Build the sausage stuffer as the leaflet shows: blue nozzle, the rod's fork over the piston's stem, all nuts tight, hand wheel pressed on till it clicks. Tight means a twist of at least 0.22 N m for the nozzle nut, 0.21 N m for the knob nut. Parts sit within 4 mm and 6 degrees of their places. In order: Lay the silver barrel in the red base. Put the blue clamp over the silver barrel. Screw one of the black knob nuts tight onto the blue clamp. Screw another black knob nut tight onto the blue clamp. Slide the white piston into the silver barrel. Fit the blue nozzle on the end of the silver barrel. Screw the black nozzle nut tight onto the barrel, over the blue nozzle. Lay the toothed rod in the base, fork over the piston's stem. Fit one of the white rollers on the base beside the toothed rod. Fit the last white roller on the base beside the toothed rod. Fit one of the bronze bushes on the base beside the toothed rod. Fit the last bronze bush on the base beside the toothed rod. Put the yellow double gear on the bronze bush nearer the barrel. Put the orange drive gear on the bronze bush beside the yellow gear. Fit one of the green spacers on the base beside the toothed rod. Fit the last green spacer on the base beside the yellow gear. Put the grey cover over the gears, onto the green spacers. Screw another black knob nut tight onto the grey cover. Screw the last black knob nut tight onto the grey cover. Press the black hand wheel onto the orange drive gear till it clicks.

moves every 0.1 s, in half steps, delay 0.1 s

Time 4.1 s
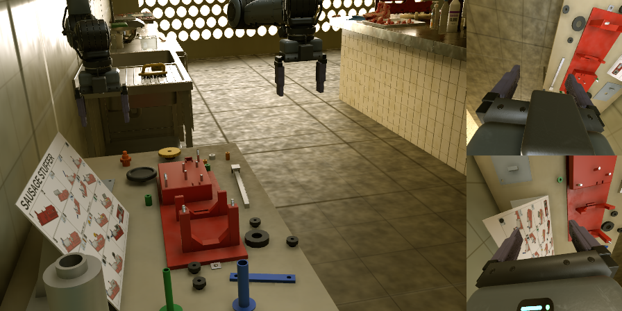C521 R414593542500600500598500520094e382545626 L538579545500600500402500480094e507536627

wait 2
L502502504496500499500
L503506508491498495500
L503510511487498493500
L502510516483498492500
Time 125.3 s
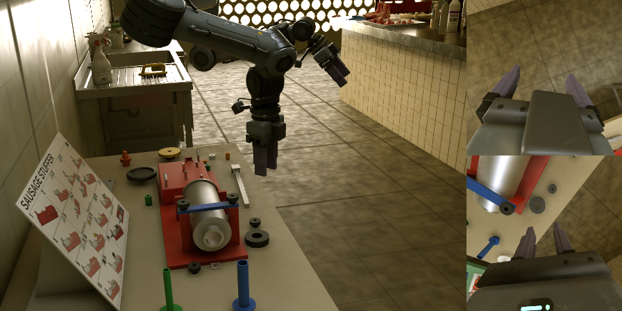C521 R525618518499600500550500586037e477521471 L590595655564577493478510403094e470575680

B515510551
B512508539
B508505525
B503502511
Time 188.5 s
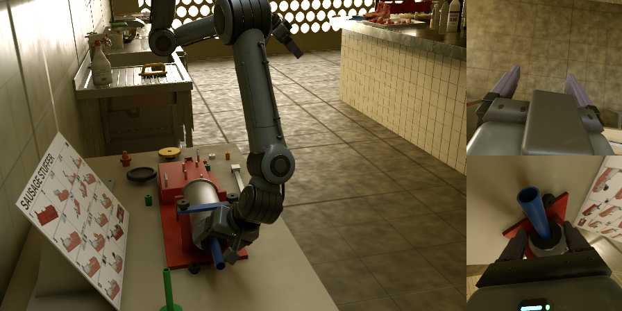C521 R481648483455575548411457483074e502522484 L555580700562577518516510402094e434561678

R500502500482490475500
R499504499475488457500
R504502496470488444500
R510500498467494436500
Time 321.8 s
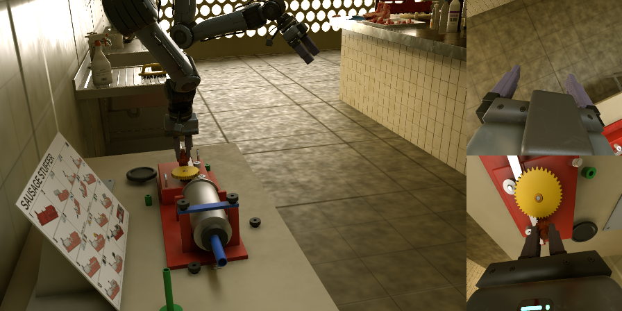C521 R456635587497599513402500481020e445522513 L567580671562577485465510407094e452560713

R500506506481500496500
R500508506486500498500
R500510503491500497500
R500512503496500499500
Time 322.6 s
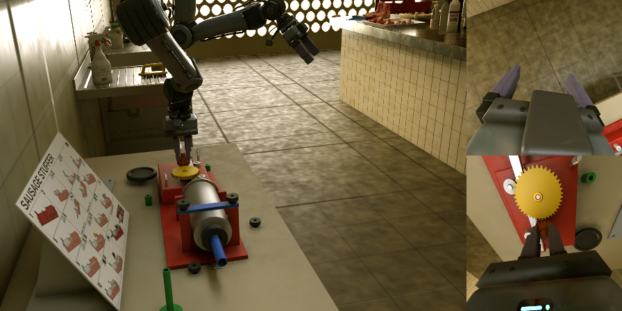C521 R455638588499600503402500480020e449528519 L567580670562577485465510407094e452560712

R501498501501500501500
R501498499
R500500497
hold
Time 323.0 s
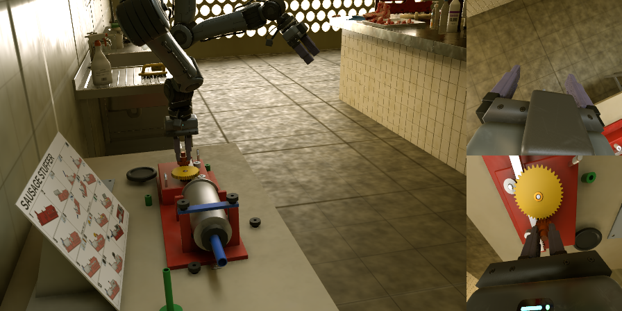C521 R455638588499600504402499481020e448528519 L567580670562577485465510407094e452560712

hold
hold
R500498500499500499500
R501498501494500497500
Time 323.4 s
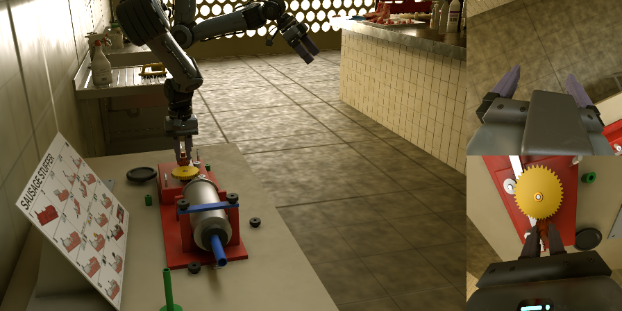C521 R456638588499600503402500480020e448528519 L567580671562577485465510407094e452560712

R501498501494500497500
R501502499
R501506499499500499500
R501510499
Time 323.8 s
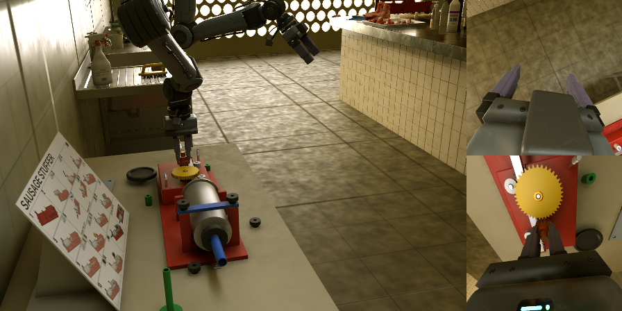C521 R455638588500600501402500480020e449529520 L567580671562577485465510407094e452560712

R501512499
R500500500500500500500
R501500499
R501500499
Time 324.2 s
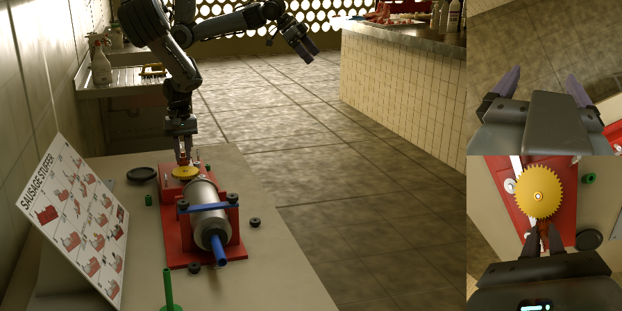C521 R455638588500600501402500480020e449529520 L567580671562577485465510407094e452560712

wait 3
R501500499
R500498497
R500498494497500500500
R501500496
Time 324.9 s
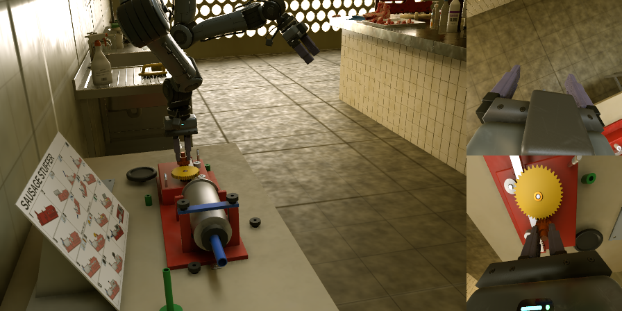C521 R455638588500600500402500481020e449528519 L567580671562577485465510407094e452560712

R500504497
R500508497
R500512497
R501518499
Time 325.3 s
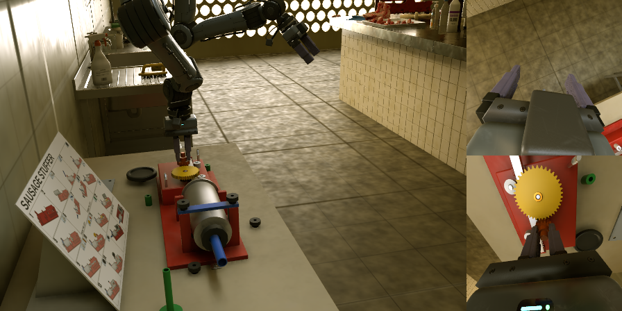C521 R455638588500600500402500480020e449529520 L567580670562577485465510407094e452560712

R501500499
hold
R500500497
hold
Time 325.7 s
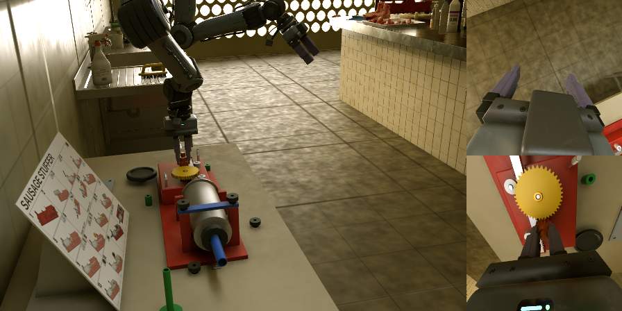C521 R455638588500600500402500481020e449529520 L567580671562577485465510407094e452560712

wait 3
R500498497
hold
R500502497499500499500
R500506497
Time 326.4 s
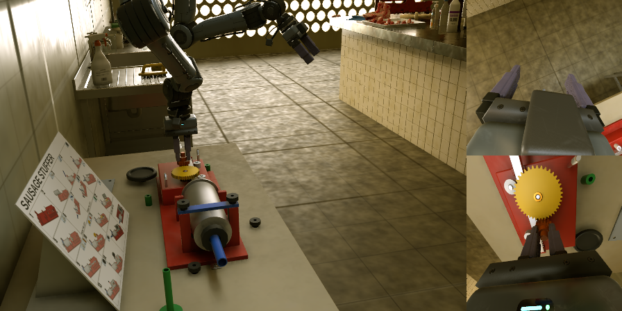C521 R455638588500600500402500480020e448529520 L567580671562577485465510407094e452560712

R500510497
R500514497
R500500500500500500500 L500500500
R500500497
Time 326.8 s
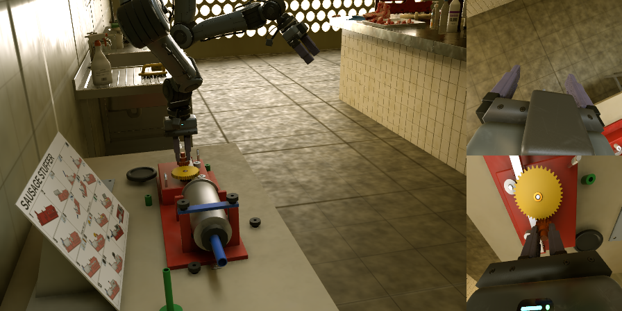C521 R455638588500600500402500480020e448529520 L567580671562577485465510407094e452560712

hold
hold
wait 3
R501498496
R501498496497502500500
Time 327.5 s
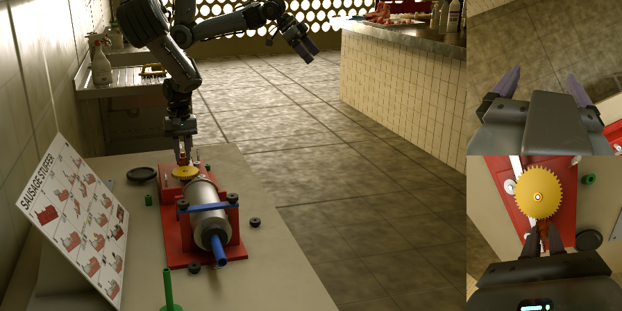C521 R455638588500600500402500480020e448529519 L567580671562577485465510407094e452560712

R501500496
R501504499
R501508499
R500512497
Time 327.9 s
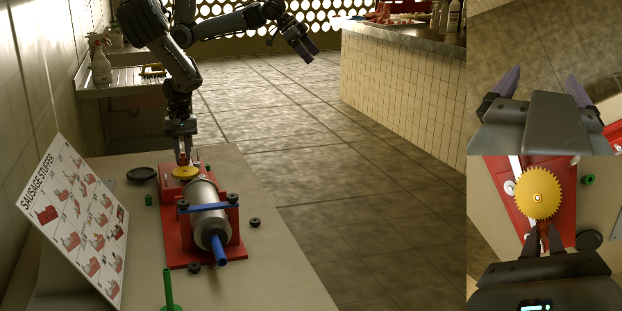C521 R455639587500600500402500481020e448529520 L567580671562577485465510407094e452560712

R500512497
R500508497
hold
hold
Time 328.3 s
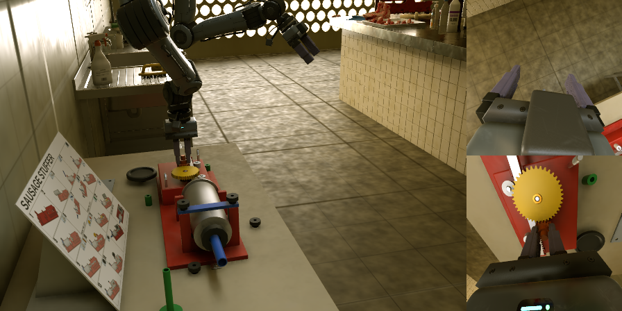C521 R455640587500600500402500481020e448530520 L567580671562577485465510407094e452560712

R500500500500500500500
hold
hold
hold
R500500500500500500510
R500500500500500500509
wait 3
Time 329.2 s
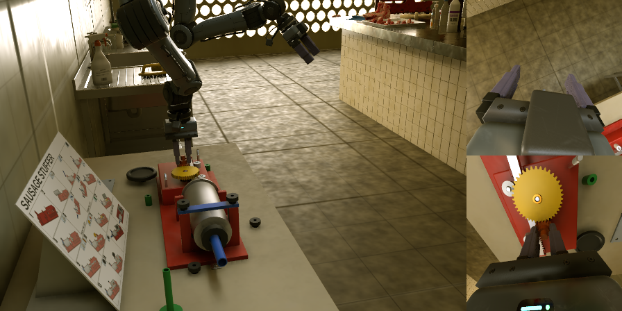C521 R455640587500600500402500481029e448530520 L567580671562577485465510407094e452560712

hold
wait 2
R500486500499500499500
R501470501
R509460514500510500500
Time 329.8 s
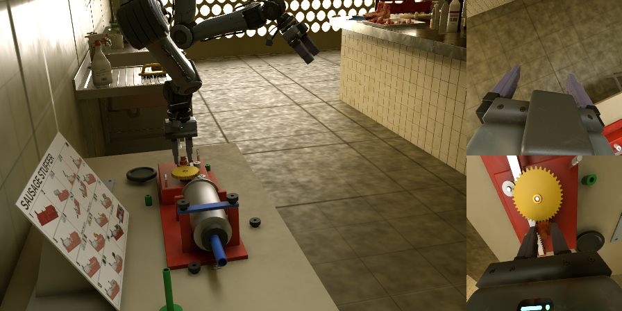C521 R455637587501600499402500481029e448529519 L567580671562577485465510407094e452560712

R517460532500518500500
R524474553500526500500
R530492564500534500503
R532502568500536500500e532544563
